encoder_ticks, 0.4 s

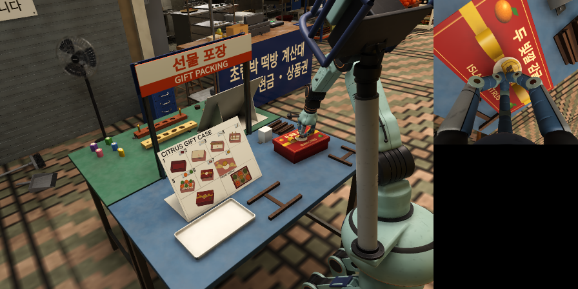R joints 28 21 108 17 31 28, 448 -222 94, 22 -3 -97, 35 -93 11, 0, tips 0 -8 146, 6 4 146, -7 1 147. Torso joints 221. Base. Camera -350 893 877, 69 -50 -52, -63 -77 -9
2363,2286,3280,2245,2396,2365,0,0,-8,146,6,4,146,-7,1,147,221,0,0,2048

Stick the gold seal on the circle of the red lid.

2347,2330,3188,2141,2528,2474,0,0,2,141,-6,-3,138,8,-5,137,221,0,0,2048
